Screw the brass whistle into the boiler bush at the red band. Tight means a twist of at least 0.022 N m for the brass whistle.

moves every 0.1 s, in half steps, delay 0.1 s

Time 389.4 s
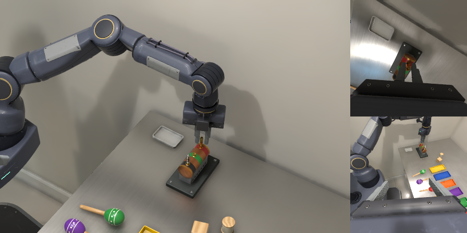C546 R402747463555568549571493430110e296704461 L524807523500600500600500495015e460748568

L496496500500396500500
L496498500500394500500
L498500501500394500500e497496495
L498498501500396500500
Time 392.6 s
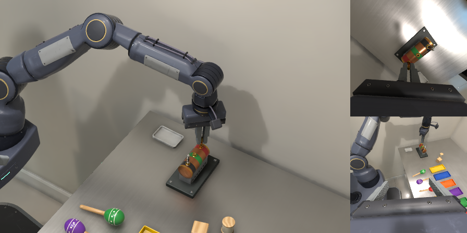C546 R402747462555568549571493430110e296704461 L524806523500600500401500488007e456740561

L498498501500604500500
L498498501500606500500e507514512
L498498501500604500500
L498498501500606500500
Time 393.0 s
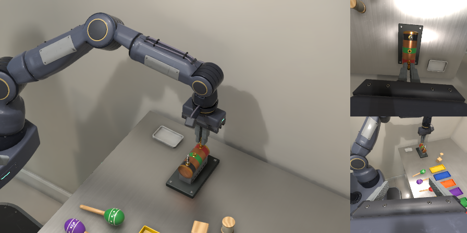C546 R402747462555568549571493430110e296704461 L524806523500600500421500561007e457742563

L499498503500604500500
L499498503500604500500
L499498503500606500500e506514508
L498498501500606500500
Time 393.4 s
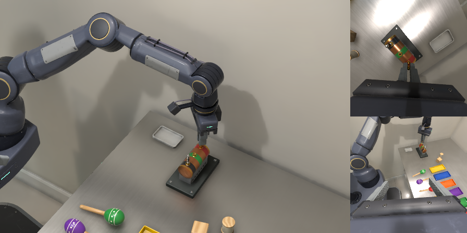C546 R402747462555568549571493430110e296704461 L524807523500600500488500599007e458744565

L499498503500606500500
L499498503500604500500
L499498503500606500500e506514506
L499498503500604500500
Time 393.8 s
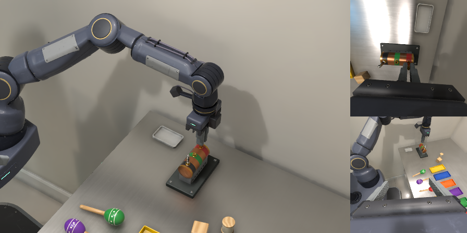C546 R402747462555568549571493430110e296704461 L524807523500600500562500578007e459746566

L499498503500606500500
L499498503501604497500
L499498503499606498500e504512507
L499498503500604500500
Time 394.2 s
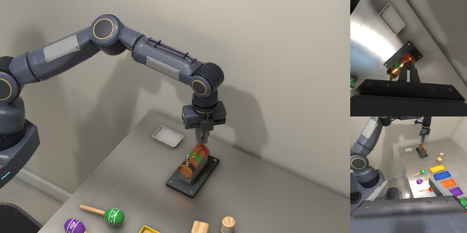C546 R402747462555568549571493430110e296704461 L524807523500600500599500511007e460747568

L499498503502602499500
L499498503501604497500
L499498503500604500500e505514504
L499498503500606500500
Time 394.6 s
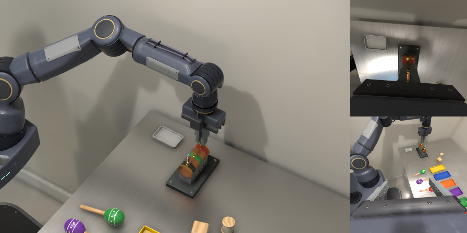C546 R402747462555568549571493430110e296704461 L524807523500600500579500438007e460749569

L499498503500606500500
L499498503499606498500
L499498503499604498500e505510504
L501498502500606500500
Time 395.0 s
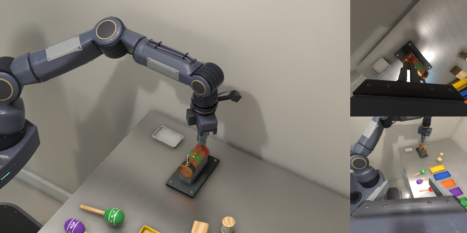C546 R402747462555568549571493430110e296704461 L524807523500600500512500401007e461751570

L501498502500580500508
L501498502501540497500
hold
hold
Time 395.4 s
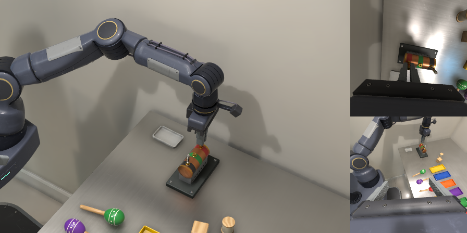C546 R402747462555568549571493430110e296704461 L524807523500600500456500410007e461753570

L498498501
hold
L496498500500476500500
L497498499500434500500e501502497
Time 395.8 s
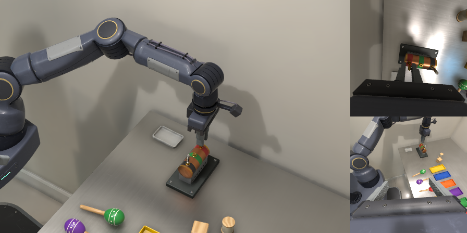C546 R403747463555568549571493430110e296704461 L524807524500600500456500410015e461753570

L497498499500404500500
L498498501500396500500
L498498501500396500500
L497498499500396500500
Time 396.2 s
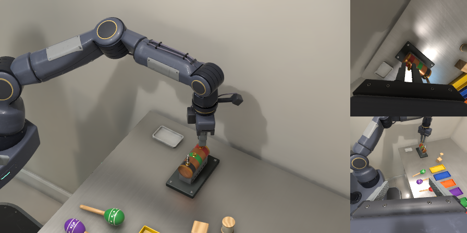C546 R403747463555568549571493430110e296704461 L524807523500600500516500401015e461752569

L497496499500396500500e498496496
L497496499499394498500
L498498501500392500500
L496498502500394500500
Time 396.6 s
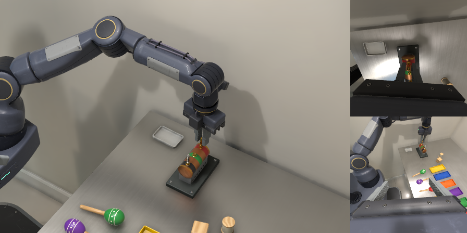C546 R403747463555568549571493430110e296704461 L524807523500600500581500441015e460750569

L497498499500396500500e498496496
L497498499500394500500
L498498501500396500500
L498496501500396500500
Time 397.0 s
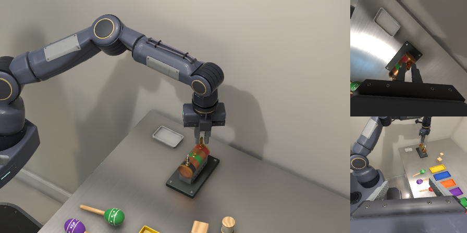C546 R402747463555568549571493430110e296704461 L524807523500600500599500516015e460748568

L496498500500398500500
L497498499500398500500e499498494
L498498501500394500500
L498498501500394500500
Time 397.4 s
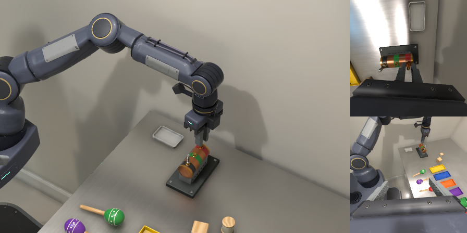C546 R402747462555568549571493430110e296704461 L524807523500600500559500581015e459746567

L497498499500396500500
L496498500500394500500
L498498501500394500500e498496496
L498498501500396500500
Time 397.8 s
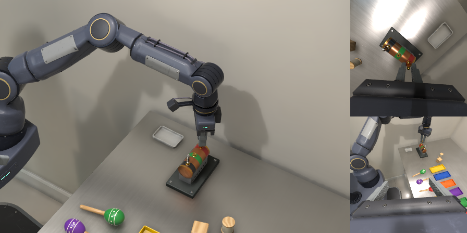C546 R403747462555568549571493430110e296705461 L524807523500600500484500599015e458744565

L498498501500398500500
L497498499500396500500
L498498501500394500500
L498496501500394500500e496496493
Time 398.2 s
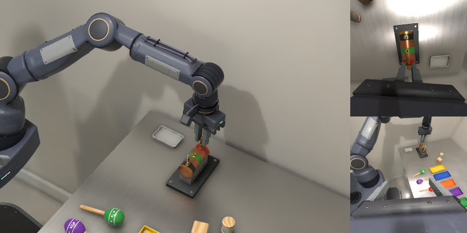C546 R402747463555568549571493430110e296704461 L524807523500600500419500559015e457742563

L498496501501394497500
L497498499502396499500
L497498499500418500500
L496498500500458500500
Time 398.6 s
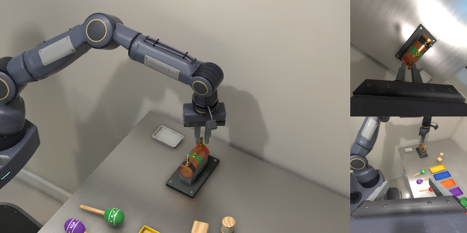C546 R402747463555568549571493430110e296704461 L524807523500600500401500484015e456740561

L496498502
hold
hold
L498498501500502500492
hold
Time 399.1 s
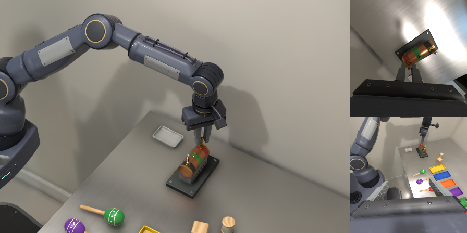C546 R402747463555568549571493430110e296704461 L524807523500600500406500466015e456740560

hold
hold
hold
hold
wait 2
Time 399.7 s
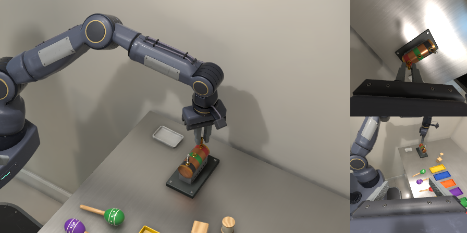C546 R402747463555568549571493430110e296704461 L524807523500600500406500467009e456740560

L500498500499498498497
hold
L500498500500524500500
L500498500500566500500e504512512
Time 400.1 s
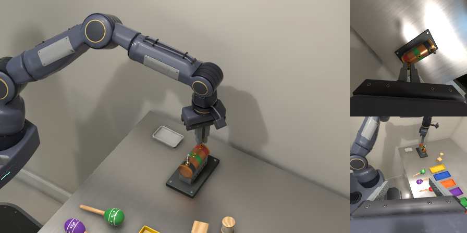C546 R402747463555568549571493430110e296704461 L524807523500600500405500469007e456740561

L500498500499594498500
L498498501497604499500
L498498501500604500500
L498498501500606500500
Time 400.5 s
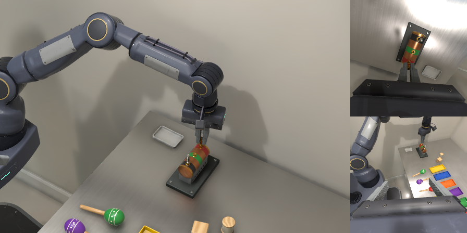C546 R403747462555568549571493430110e296704461 L524807523500600500407500536007e457741563

L498498501500604500500
L498498501500604500500e507514510
L498498501500604500500
L498498501500606500500
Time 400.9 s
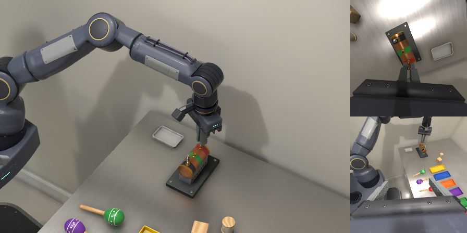C546 R403747462555568549571493430110e296704461 L524807523500600500460500592007e458743564

L498498501500604500500
L498498501500606500500
L499498503500604500500e506516508
L499498503500606500500
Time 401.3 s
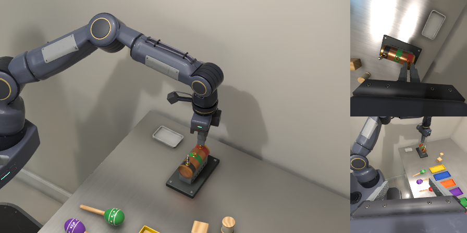C546 R402747462555568549571493430110e296704461 L524807523500600500536500593007e458745566

L497498504500604500500
L499498503500604500500
L499498503502604499500
L499498503502606499500e506514506
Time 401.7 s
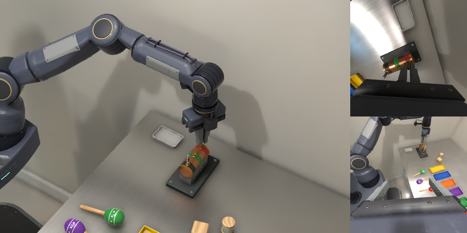C546 R402747462555568549571493430110e296704461 L524807523500600500592500540007e459747567

L499498503500604500500
L499498503500604500500
L499498503500606500500
L499498503500604500500
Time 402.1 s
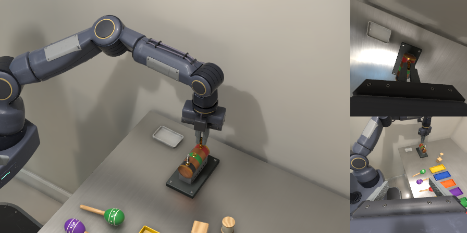C546 R402747462555568549571493430110e296704461 L524807523500600500593500463007e460749568

L500498504499604498500e503510505
L500498504499606498500
L500498504501604497500
L501498502502606499500e504512500
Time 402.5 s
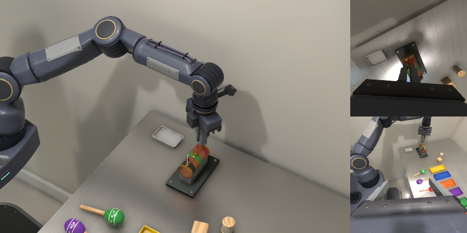C546 R402747462555568549571493430110e296705461 L524807523499600500540500408007e461751569

L501498502500606500500
L501498502499606498500
L501498502499582498508
L501498502500538500500
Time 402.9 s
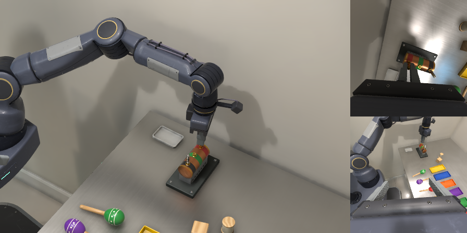C546 R402747463555568549571493430110e296704461 L524807523500600500465500406007e461752570

hold
hold
hold
hold
L496498500499476498500e504504503
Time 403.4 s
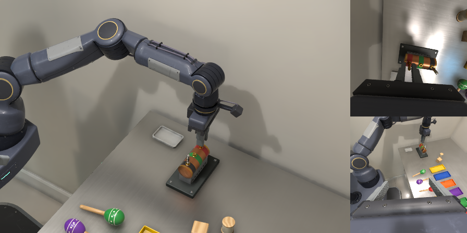C546 R403747463555568549571493430110e296704461 L524807523499600500456500410015e462753570

L498498501500436500500
L498498501500406500500
L497498499502394499500
L496498500502394499500
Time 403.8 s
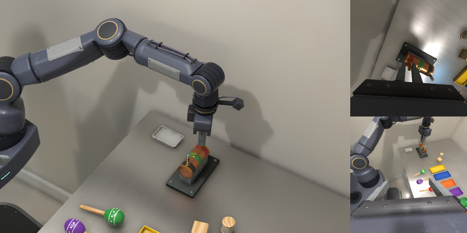C546 R403747463555568549571493430110e296704461 L525807523500600500495500400015e461752570

L497498499500396500500e498496496
L497496499500394500500
L498498501500394500500
L498496501499394498500e498492496
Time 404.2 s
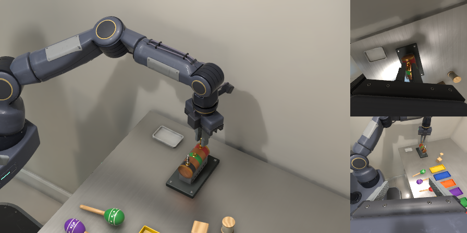C546 R403747463555568549571493430110e296704461 L524807523500600500568500426015e461750569

L496498502500396500500
L498498501500396500500
L497498499500396500500
L497498499500396500500e500496496
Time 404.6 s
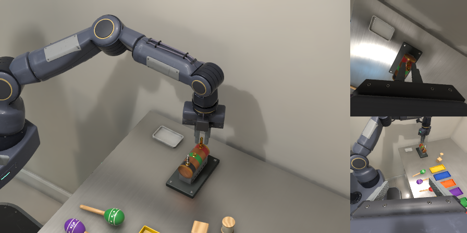C546 R403747463555568549571493430110e296705461 L524807523500600500600500497015e460748568

L497498499500394500500
L498498501500396500500
L497498499500396500500
L498498501500394500500e497496495
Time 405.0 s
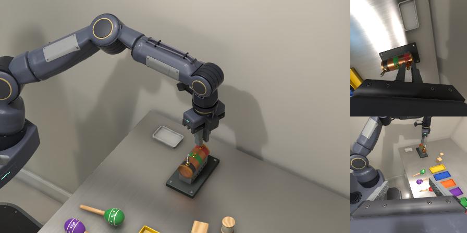C546 R403747463555568549571493430110e296704461 L524807523500600500573500568015e459746567

L496498502500394500500
L496498502500396500500
L497496499500398500500
L497496499500396500500e498496492
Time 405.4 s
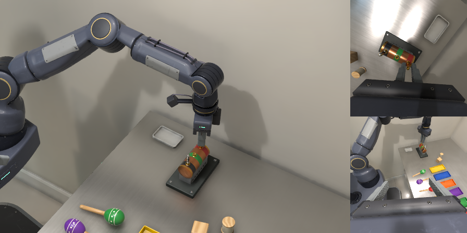C546 R403747463555568549571493430110e296704461 L524807524500600500504500600015e458744566

L497498499500394500500
L498498501500394500500
L498498501499394498500
L498498501499398498500
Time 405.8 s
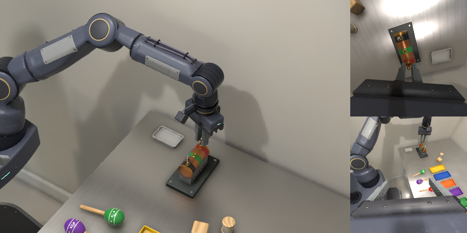C546 R403747463555568549571493430110e296704461 L524807523500600500431500572015e457743564

L497498499500394500500e498496492
L497498499500394500500
L498498501500394500500
L498496501500418500500
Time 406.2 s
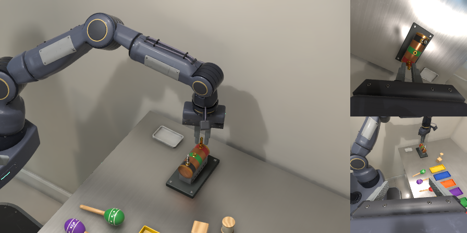C546 R403747462555568549571493430110e296704461 L524807523500600500400500504015e456741562

L497498499500460500500
hold
hold
hold
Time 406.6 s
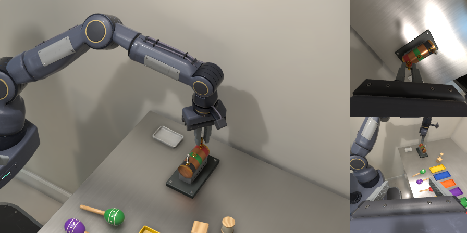C546 R402747462555568549571493430110e296704461 L524807523500600500406500466015e456740561

L496498502500500500492
hold
hold
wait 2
L500498500500500500497
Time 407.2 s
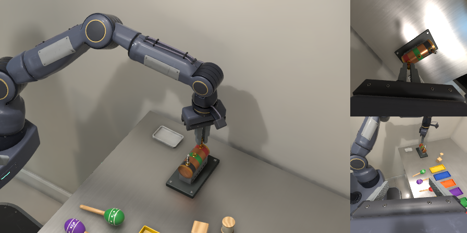C546 R402747462555568549571493430110e296704461 L524807523500600500406500466007e456740561

hold
hold
L500498500499524498500
L500498500499566498500e505508509
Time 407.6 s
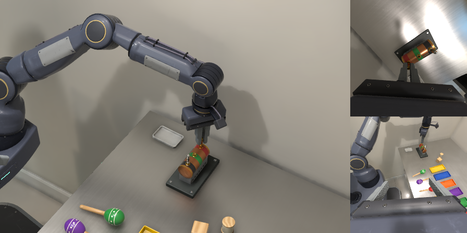C546 R402747462555568549571493430110e296704461 L524807523499600500406499466007e456740561

L500498500499596498500
L500498500500604500500
L500498500500606500500
L498498501499606498500e507512512
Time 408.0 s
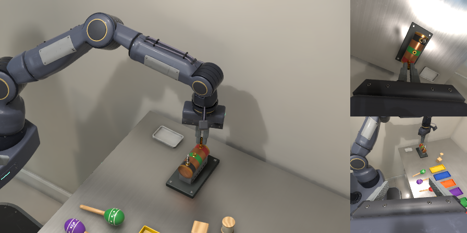C546 R402747463555568549571493430110e296704461 L524807523500600500403500526007e457741562

L498498501499606498500
L498498501500606500500
L498498501500606500500
L498498501500604500500
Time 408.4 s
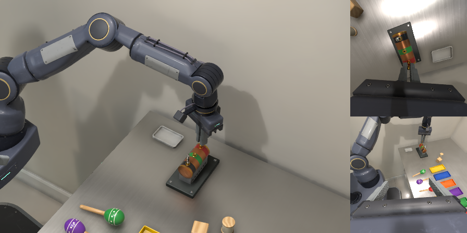C546 R403747462555568549571493430110e296705461 L524807523500600500451500587007e458743564

L498498501500606500500e507514510
L496498502500604500500
L496498502500606500500
L496498502500606500500
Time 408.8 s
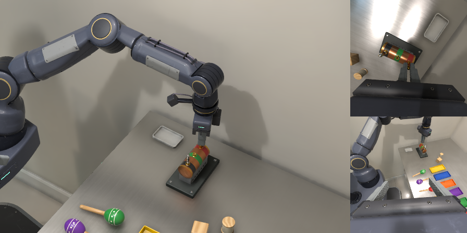C546 R403747463555568549571493430110e296704461 L524807523500600500526500596007e459745566

L497498504500606500500
L497498504502606499500e506516506
L497498504502606499500
L497498504500604500500
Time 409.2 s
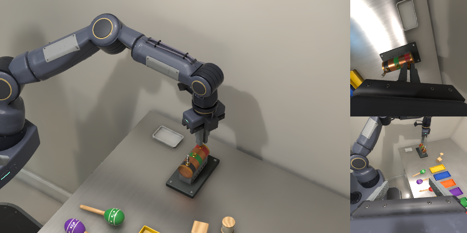C546 R402747462555568549571493430110e296704461 L524807523500600500588500548007e459747568

L499498503500604500500
L500498504502602499500
L500498504502604499500e505512504
L500498504500606500500
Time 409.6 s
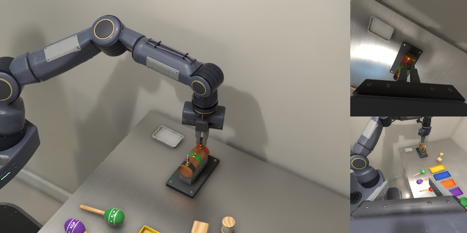C546 R402747462555568549571493430110e296705461 L524807523500600500596500473007e460749568

L500498504500604500500
L500498504501606497500
L500498504501604497500e505512504
L502498504500604500500
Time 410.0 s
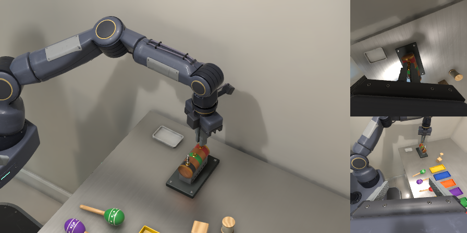C546 R402747462555568549571493430110e296704461 L524807523500600500549500413007e461751569

L502498504500606500500
L501498502499604498500
L501498502499582498508
L501498502499540498500
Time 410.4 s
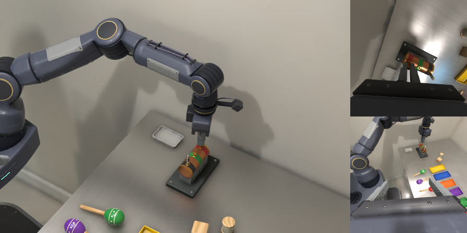C546 R402747462555568549571493430110e296705461 L524807523499600500472500404007e461753570

hold
hold
hold
hold
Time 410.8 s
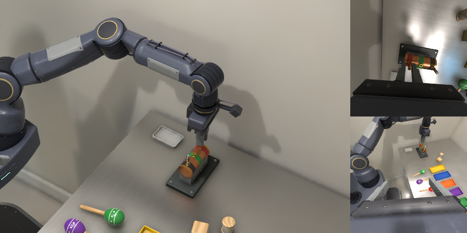C546 R403747463555568549571493430110e296705461 L524807524500600500456500410015e461753570

L497498499502476499500
L497498499502434499500e503502496
L497498499500406500500
L496498502498396501500
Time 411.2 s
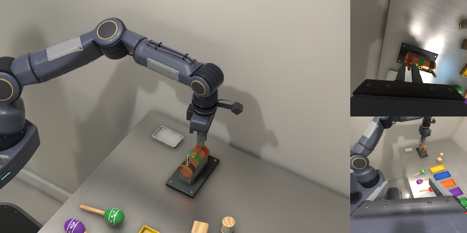C546 R402747463555568549571493430110e296705461 L524807523500600500477500403015e461753570

L498496501500396500500
L497498499500396500500
L497498499500394500500e498496496
L498498501500396500500
